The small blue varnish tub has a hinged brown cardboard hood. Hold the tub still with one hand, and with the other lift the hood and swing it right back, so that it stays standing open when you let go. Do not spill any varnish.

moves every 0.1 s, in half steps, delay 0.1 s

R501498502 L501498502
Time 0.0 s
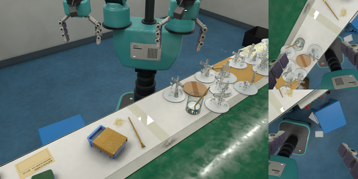C538 R452589442500600500401500516116e475482534 L539580412500600500401500516116e561484510

R499502494497496499500 L490500498497502499500
R498510481492490497500 L476506492496504497500
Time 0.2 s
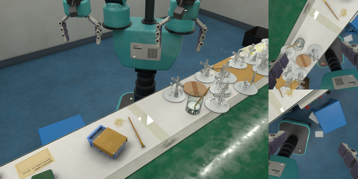C538 R452590442500600500401500515116e475482534 L538580412500600500401500516116e561484510

R493522463486482494500 L453514480490508494500
R489538445478474491500 L432524468487512491500
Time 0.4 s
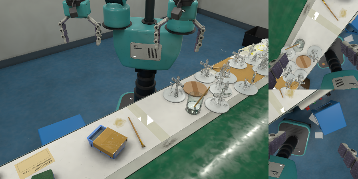C538 R451592438502600496400503510116e474483533 L534582410502600497402503519116e560485509

R489550435472470489500 L417534460484516490500
R489556430470466488500 L411540458483516488500
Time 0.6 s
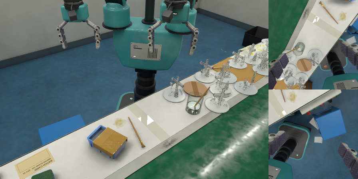C538 R450596433506599488400506500116e472483529 L527585406505600493403507523116e557486506

R491560431470464488500 L411544458483516488500
R493562435470464488500 L411546458481516489500
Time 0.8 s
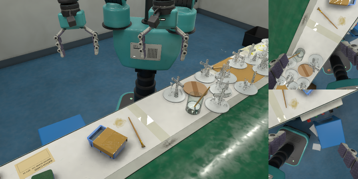C538 R450600428510598483401509492116e470485523 L522588403508599489404510526116e553488502

R494564436470464488500 L414550459481518489500
R495566438469464486500 L416554458481518489500
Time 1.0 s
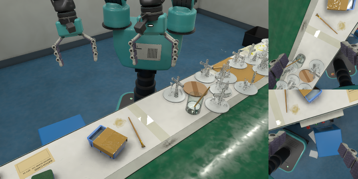C538 R449607421517595475403512478116e467487517 L513593399511598483406516531116e549490499

R497566439469464486500 L417556458481518489500
R498568441469464486500 L419558457481518489500
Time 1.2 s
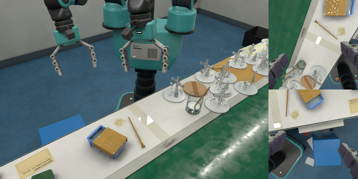C538 R449613416524592469407514467116e463491511 L506598395513596477408521534116e545493495

R501568442470466488500 L422560458481516489500
R502570444470466488500 L425564459481516489500
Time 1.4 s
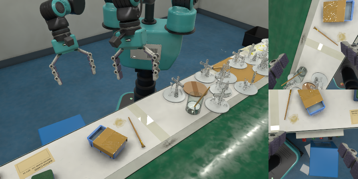C538 R449619411531588464411514457116e459495504 L500603391516595472411526537116e540497491

R504572445470466488500 L426566458481516489500
R505572446470464488500 L430570456481518489500
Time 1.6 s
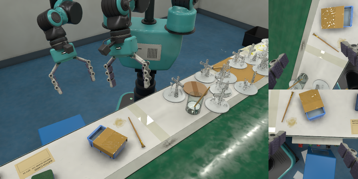C538 R449624408536585461415513450116e455501498 L495608389517593467413530539116e535501487

R510572446470464488500 L436572455481518489500
R511572448469464486500 L441576455483518488500
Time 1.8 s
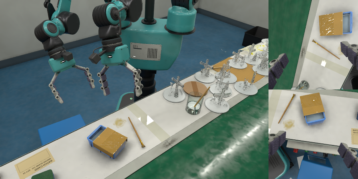C538 R449631402545579457422511438116e451508491 L488615384519590461417536543116e530506484

R516574450469464486500 L447580454483518488500
R521574452469464486500 L453584454483518488500
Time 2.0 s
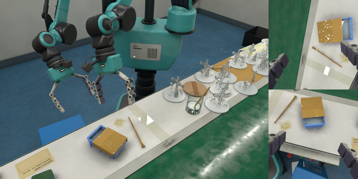C538 R451638398552573456430508429116e447516485 L484622380520587456421541545116e526512480

R524568457472466489500 L465580455482516491500
R527560465475470490500 L478574459485514492500
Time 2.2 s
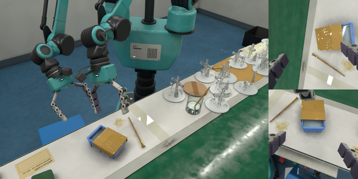C538 R452642395558569456435505424116e444525480 L481628377520585452423544546116e522518477

R525546474480476492500 L490558469488510493500
R522532485486484494500 L499542479491508495500
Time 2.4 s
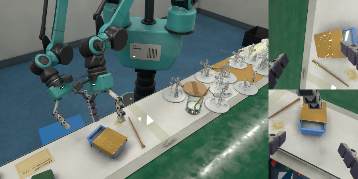C538 R454647392563564456442502419116e442532477 L480633374521583448426548547116e519524474

R514516491491490495500 L503522488
L504508494
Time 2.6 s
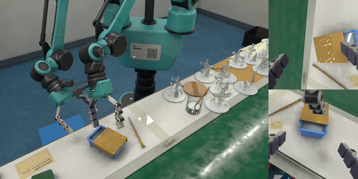C538 R455649391566562457445500417116e441536475 L480636372521582446427550547116e518526473

R504500500
hold
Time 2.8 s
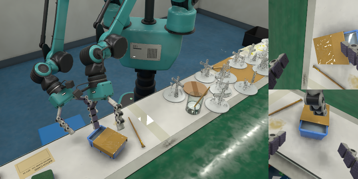C538 R456649391566561457445500416116e441537475 L480637372520581446427550547116e518526473

hold
hold
hold
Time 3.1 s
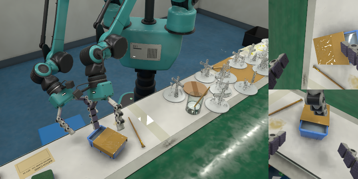C538 R456650391566561457445500416116e441537475 L480637372520582446427550547116e518526473

hold
R503494501 L504496503
R504492503 L504494503
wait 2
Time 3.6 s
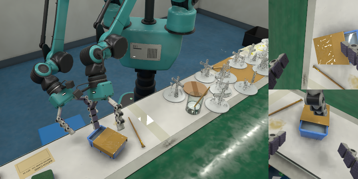C538 R456649391566561457445500416116e441536475 L480636372520582446427550547116e519526473

hold
hold
